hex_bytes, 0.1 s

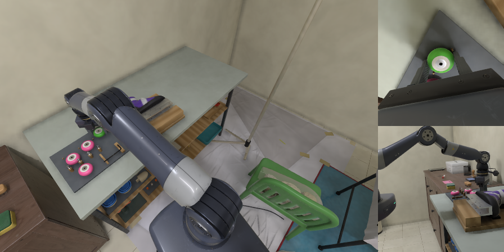R -440 696 521, 0 100 1, 98 0 17, 56. Base. Camera 720, 1 78 63, 100 -1 0

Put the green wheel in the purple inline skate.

80B80976B800800800929800800800
